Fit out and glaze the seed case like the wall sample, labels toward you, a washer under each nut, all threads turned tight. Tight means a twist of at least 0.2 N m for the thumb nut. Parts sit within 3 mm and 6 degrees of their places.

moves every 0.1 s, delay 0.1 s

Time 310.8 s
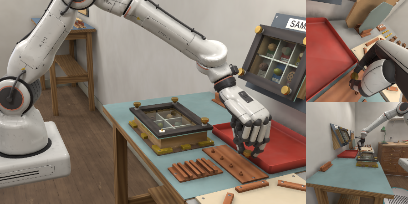C520 R573622502501600500573500432007t521547676i522588678m510562591r486558581l469559573e452514519

R481462507m499502499r500502499
R467476512
R457489516
R452496517
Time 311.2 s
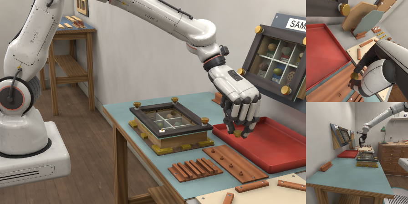C520 R563609506501600500574499432008t521547676i522588678m509564589r486560580l469559572e441507520

R452500517
R452500517
R452500517
R452500517
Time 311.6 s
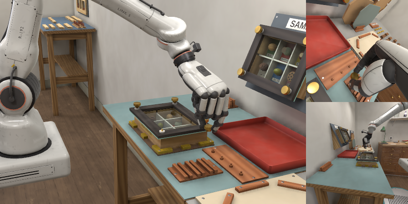C520 R542608514502600500574499432008t521547676i522588678m509564589r486560580l469559572e423501521

R452500517500500502500
R453500517
R455501516
R458501514
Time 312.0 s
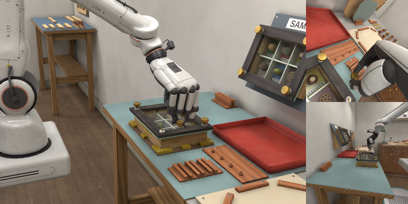C520 R522608521502600500573499432008t521547676i522588678m509564589r486560580l469559572e405498519

R469503510
R482506506
R492507503
R498504501
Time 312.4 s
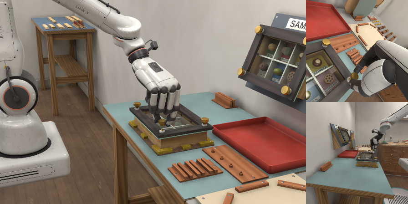C520 R510610525501600500574499432008t521547676i522588678m509564589r486560580l469559572e395499516

R500501500500500501500
hold
hold
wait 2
R501500499
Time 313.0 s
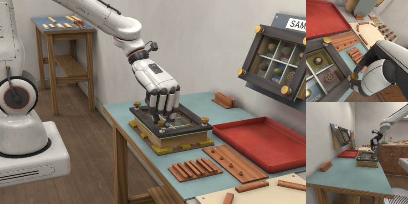C520 R510611525500600500574500432008t521547676i522588678m509564589r486560580l469559572e395499516

Rt503513496r499501499
R500500500
hold
hold
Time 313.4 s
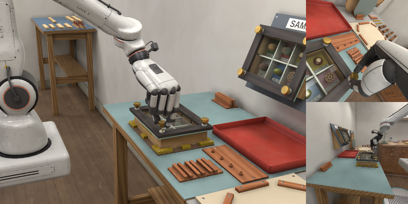C520 R510611525500600500574500432008t522547676i522588678m509564589r485561580l469559572e396499516

R499502500500500499500t502516496i502484495
R499505500499500498500t502517495i503483494
R499505500t502518495i503482494
R499505500t502519494
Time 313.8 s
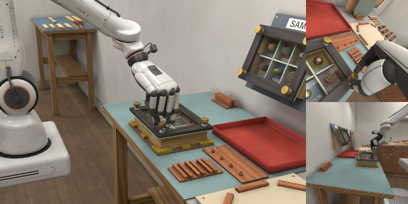C520 R510613526502600499574498432008t522547676i522588678m509564589r485561580l469559572e396499516

R500504500
R500504500500501499500
R499502500500506499500
R499501500500513500500
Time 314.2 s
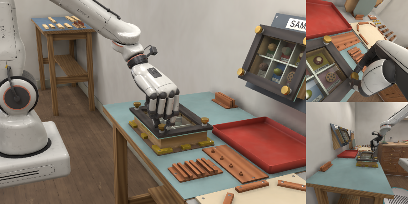C520 R510614526503600499572497431007t522548676i522588678m509564589r485561580l469559572e397498517

R500501500500529500500
R500501500501545500500
R501501500501551500500
R501501500500553500500
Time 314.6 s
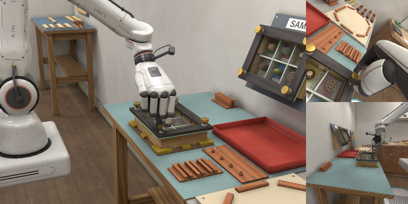C520 R510614526503600499530498405007t522548676i522588678m509564589r485561580l469559572e408499521

R501501500500553501500
R500501500501552501500
R500501499501552500500
R500501499501552500500
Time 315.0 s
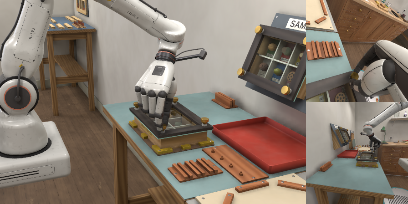C520 R510614526503600498452500412007t521548676i522588678m509564589r485561580l469559572e431504528

R500501499502552500500
R500501499502551499500
R500501499502552499500
R499501499502552499500
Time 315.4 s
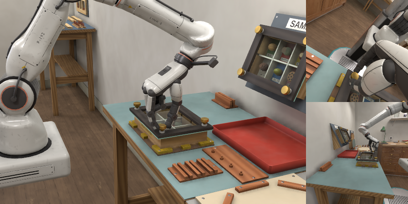C520 R511614525503600497404502472007t521548676i522588678m509564589r485561580l469559572e445510526

R499501499503551499500
R499501499503548499500
R500501499502530499500
hold
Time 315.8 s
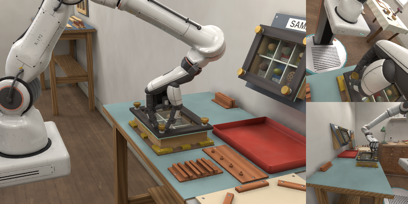C520 R511614525501600497410502543007t521547676i522588678m509564589r485561580l469559572e447511518

R499501500501501499500t504518495
hold
R500501499501500500500t503514496i502486496
R500500499503499501500t501505499i501495499
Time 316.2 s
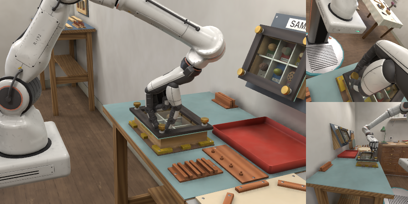C520 R511614525501600498411502546007t522547676i522588678m509564589r485561580l469559572e446510517

R500500499504498502500t499500500i500501500
R500500499503495501500t500499500i500501500
R500500499501489500500t500498500i500502500
R499500500500473500500t500498500i500502500
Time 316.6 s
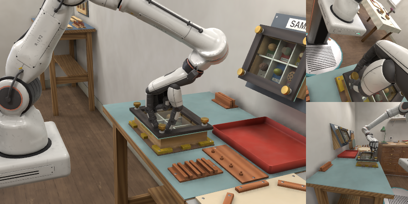C520 R511614525499600503409498541010t522546676i522590678m509564589r485561580l469559572e448511517

R499500501500458499500t500497500i500502500
R499500502500451499500
R499499501499450499500t500497500m500498504r500499502l501498503
R499499501499450499500m500497506r501495505l500498505
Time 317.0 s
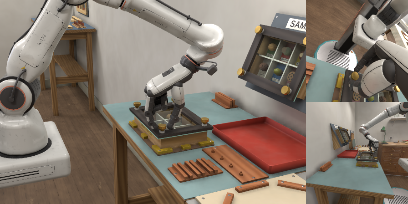C520 R511615525500600503402500479014t522543676i522592678m509564589r485561580l469559572e448512523

R499499501499449499500t499498500i499501500m500499510r501497509l501496506
R499498500500449499500t500498500m500500507r501499505l500498507
R499498500500448499500r500500504l500500505
R498498500500448499500m500500503r500500503l501500505
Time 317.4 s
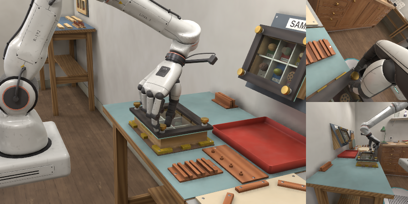C520 R511614525499600503445502417017t521540676i522594678m509561599r486557588l469555580e438507528

R498499500500449498500m500500503r500498504
R498499499500450498500m500500503r500500503l501500502
R498498500500451498500m500500503r499500503l500500501
R498498500500449498500m500500503
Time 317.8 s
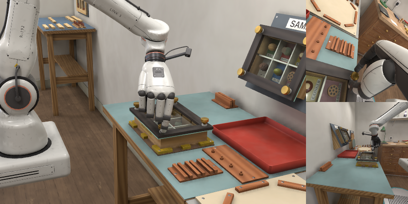C520 R510615525498600502519503402017t521540676i521594678m509561602r486556592l470556584e419500524

R498497499501454498500m500501503
R498490499501472498500
R499481500
R500479500500499499500
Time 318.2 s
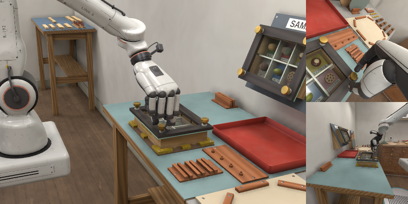C520 R510612525499600502567502426017t521540676i521594678m509562605r486557593l469555584e399498517

R501481500
R500490499
hold
hold
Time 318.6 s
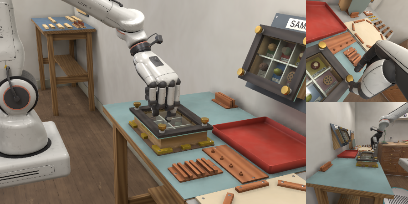C520 R510605525499600502567502426017t521540676i521594678m509562605r486557593l469555584e395499516

hold
Rt500498501i500502501m500500502
Rt499487503i500515503m499501517
Rt499468503i504532503m497515545
Rt500456500i508543499m497553565
Rt501459496i508535496m497574552
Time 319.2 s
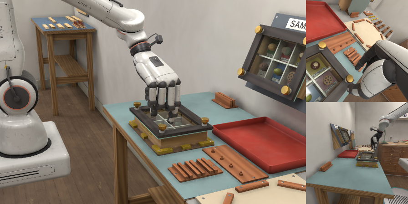C520 R510605525499600502567502426039t521526679i522610681m508563625r486557593l469555584e395499516

Rt501474495i509523495m502564525
Ri505510498m503540505
Rt500496499m503519500
Ri501501500
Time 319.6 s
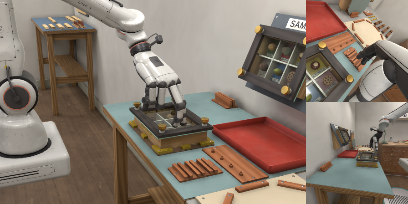C520 R510605525499600502567502426136t521485675i533648677m508640678r486557593l469555584e395499516

hold
Rt500505501i500498500m500499500
R498499505500498500500t500511501i500491501m500493500
R494499512500495500500t500512501i500486501m500487500
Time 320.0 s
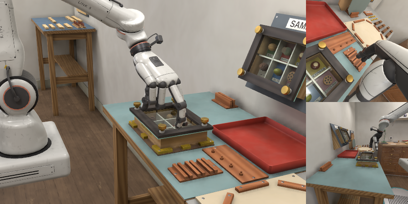C520 R510605525499600502567502426136t521485675i534648677m509649677r486557593l469555584e395499516

R490500522500491500500t500513500i500486500m500487500
R486501531501488500500t500513500i500488500m500487500
R483501537502485502500t500513500i500488500m500487500
R483500539503484503500t500514500i500487500m500487500
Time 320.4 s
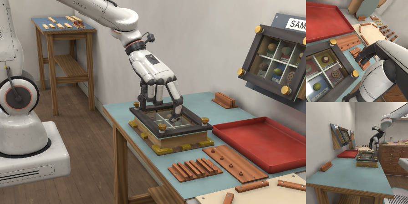C520 R506606535499600502576502435109t522502676i533631678m509634677r486557593l469555584e392499514

R484500536502486503500t500514500i500488500m500488500
R487500530502488502500t500512500i500488500m500488500
R488501529502489502500t500510500i500488500m500488500
R487501530502488502500t500509500i500488500m500488500
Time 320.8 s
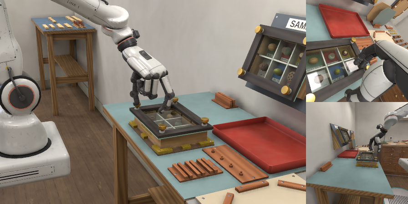C520 R499606550496600502588505453077t522519676i534615678m509618678r486557593l469555584e390499511

R484500535502486502500t500509500i500488500m500489500
R482500540501484501500t500509500i500488500m500489500
R483500538501485499500t500509500i500495500m500489500
R485501533500487496500t500508500i500495500m500496500
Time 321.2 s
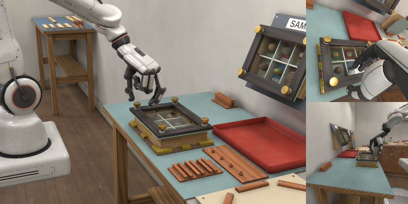C520 R492606566494600502596507472051t521530677i534600678m509603678r486557593l469555584e390500509

R488507523500491495500t500503500i500498500m500496500
R493514513501495496500t500503500
R497517505t500503499i500498499m500497499r500501500
R499517501501499500500t500502500i500499500m500499500r500501501
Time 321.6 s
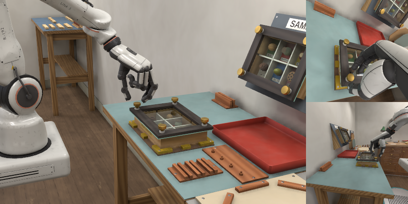C520 R488609577500600500599500486039t522536677i534595678m509596678r486557593l469555584e392499508

R500511499t500505499i500497500m500498500r500501500l501500499
R500504499t501511498i499494499m500495499r500500496l501501496
Rt500499500i500501500m500500501r500500501l501500500
Rr500500501
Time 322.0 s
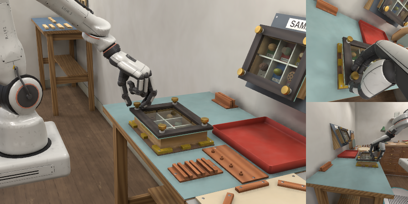C520 R488614577500600500599500486029t522542676i533592678m508594677r486557592l470556583e394499510

Rt499494502i501503501m500502501
R500500499t500504501i500494501m500495500l500500501
R501500499500502500500t500509500i500490500
Rt500506500i500494500m500495500
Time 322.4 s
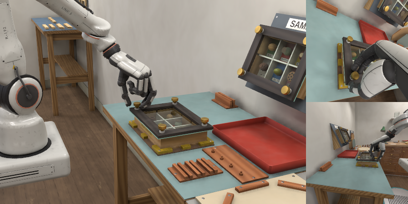C520 R487614577500600501599500486032t521540677i534593678m509594678r486557593l470555584e394499510

R500500500500502500500t500505500i500496500m500495500
R499501499500504500500t500501499i500498499m500499499
R500500499500507500500t500507497i499494498m500497498r500500497l501500498
R500500500500520500500t501511496i499493497m500495497r500500496l501501496
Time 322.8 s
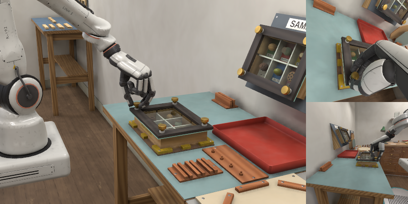C520 R488614577500600501598500482019t522547677i534587679m509588678r486557594l470555584e395499510

R500500501500537500500t501513497i498492498m500494498r500500496
R501499501500548501500t502513496r500500496l501501496
R501499501499552501500t502515495i498491497m500494497r500500496l501501497
R501500501499554501500t503517494i498489496m500493497r500501496l501501497
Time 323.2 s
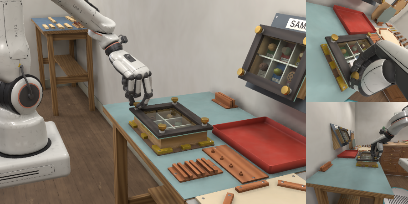C520 R488614577501600502578500437017t521548676i534586678m509587677r486557589l470556580e405498522

R501500501500553501500t503518494m500492497r500501496l500501497
R501500500500553501500r500501496l500501497
R501500500500553501500r500501496l500501497
R501500500500553501500
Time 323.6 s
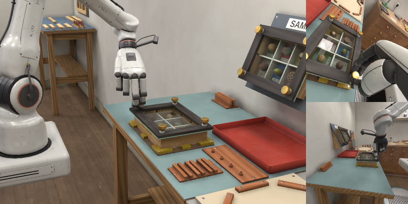C520 R488615577501600501507501400016t521549675i534586678m509587677r486558584l470558576e421503540

R501499499501554502500r499501497l500501497
R501499499501553501500
R501500499501553501500i498488496r499502498
R500499499501553501500
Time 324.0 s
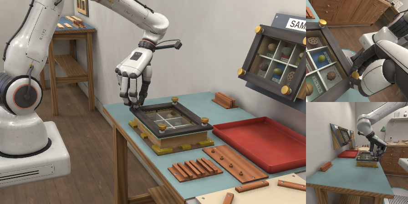C520 R489615577501600499432500427016t522549675i534586678m509587677r486559580l469559573e435509545

R500499498502553500500
R500499498502540500500
R499499499502518500500
hold
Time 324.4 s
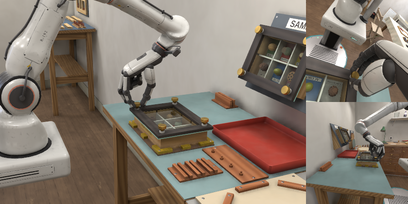C520 R489615577500600500400500493016t522549675i534586678m509586677r485560580l469559572e440510539

R499499500
hold
Rt501509497i499494498m500496498
R499499500500498500500t500499500i500499500m500499500
